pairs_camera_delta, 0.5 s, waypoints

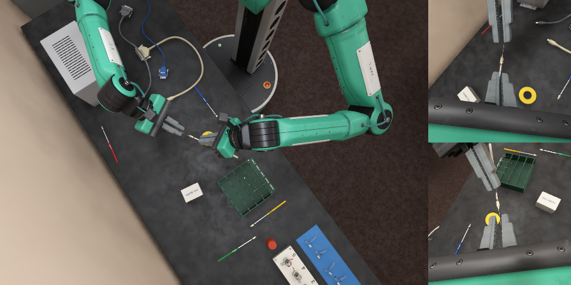R -109 -38 733, 64 40 66, -41 90 -14, 8. L -32 -8 735, -75 6 66, 38 -78 50, 3. Camera 951, 0 -16 -99

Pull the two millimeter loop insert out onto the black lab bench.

R: position x=+1 y=+1 z=+6 grip=+1 | L: position x=+0 y=+0 z=+0 grip=-3
